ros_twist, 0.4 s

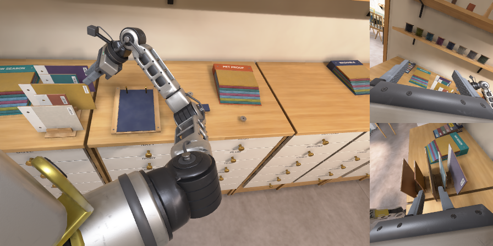R 554 -144 167, 28 70 -65, 93 -38 -1, 35. L 342 273 450, 97 -22 -7, -21 -97 14, 110. Base. Camera -37 -111 622, 49 -39 -78, -51 -86 11

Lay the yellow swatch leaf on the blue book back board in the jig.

right_twist: {linear: {x: 0.007, y: 0.007, z: -0.009}, angular: {x: 0.00, y: -0.01, z: -0.02}}
right_gripper: {position: 0.035}
left_twist: {linear: {x: 0.000, y: 0.000, z: 0.000}, angular: {x: 0.00, y: 0.00, z: 0.00}}
left_gripper: {position: 0.110}
cmd_vel: {linear: {x: 0.000, y: 0.000}, angular: {z: 0.000}}
